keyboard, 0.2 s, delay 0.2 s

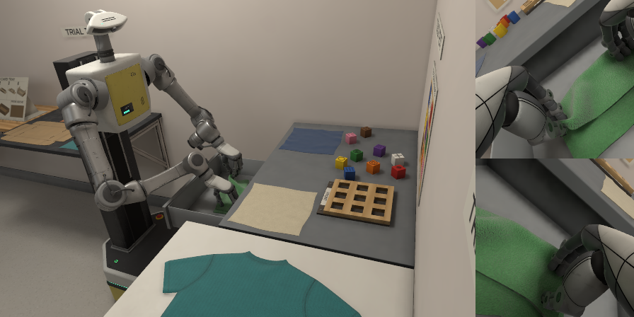R -136 855 1213, 1 100 -1, 95 -2 -33, 32, tips 15 26 134, 24 75 135, 6 75 135, -11 75 131. L -107 813 1388, 4 100 -3, -89 5 46, 0, tips 17 -39 135, 26 -54 135, 8 -57 138, -11 -51 132. Base. Camera 1528, -5 47 88, 99 11 0

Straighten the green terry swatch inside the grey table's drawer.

R> x1 L> a5 f9 w4 x1
